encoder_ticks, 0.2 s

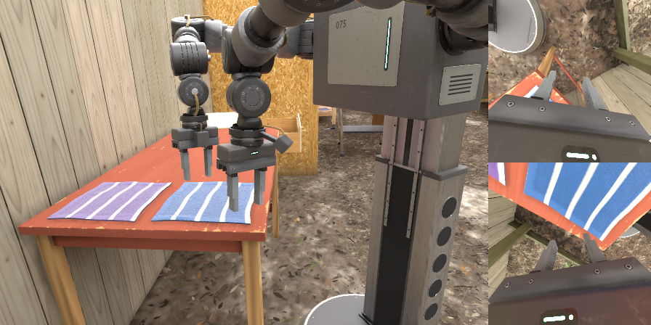R joints 98 27 -110 110 -67 -3 71, 499 -173 941, 7 8 -99, -98 -17 -9, 50. L joints 100 4 -113 107 -68 -1 112, 460 45 941, 8 1 -100, 98 18 8, 50. Torso joints 777. Base. Camera 678 547 1207, -38 -87 -32, -91 42 -6
3158,2360,792,3301,1288,2015,2859,50,3188,2092,767,3267,1275,2036,3324,50,777,0,0,2048

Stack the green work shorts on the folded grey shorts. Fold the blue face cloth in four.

3159,2361,792,3303,1288,2014,2861,50,3188,2091,768,3269,1274,2034,3326,50,777,7,0,1969
